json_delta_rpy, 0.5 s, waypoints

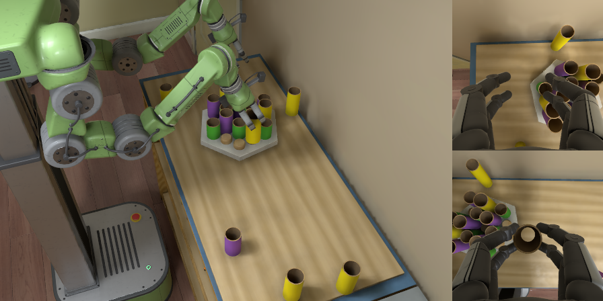R 539 -183 229, 43 0 -90, 5 -100 2, 27, tips 19 -21 146, 18 22 146, -18 23 146, -18 -24 146. L 608 140 209, 44 -2 -90, -5 -100 0, 56, tips 19 36 146, 18 -36 146, -18 -36 147, -18 37 147. Base. Camera 146 -1099 1165, 22 64 -74, 95 -32 0

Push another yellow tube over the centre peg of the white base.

{"right": {"position": {"x": 14.6, "y": 123.5, "z": 8.5}, "rotation": {"roll": 0.7, "pitch": 0.7, "yaw": 7.2}, "grip": 0.09, "thumb": {"thumb_x": -0.3, "thumb_y": 10.0, "thumb_z": -3.2}, "index": {"index_x": 1.0, "index_y": -14.0, "index_z": -4.0}, "middle": {"middle_x": 0.0, "middle_y": -15.5, "middle_z": -4.6}, "ring": {"ring_x": 0.0, "ring_y": 15.6, "ring_z": -4.9}}, "left": {"position": {"x": 49.6, "y": 50.8, "z": -6.9}, "rotation": {"roll": -0.3, "pitch": -1.6, "yaw": 2.3}, "thumb": {"thumb_x": 0.0, "thumb_y": 0.2, "thumb_z": 0.0}, "index": {"index_x": 0.0, "index_y": -0.4, "index_z": 0.0}, "middle": {"middle_x": 0.0, "middle_y": -0.6, "middle_z": -0.9}, "ring": {"ring_x": 0.0, "ring_y": -0.1, "ring_z": 0.1}}, "base": {"forward": -0.6, "left": 0.5, "turn_left": 0.0}}
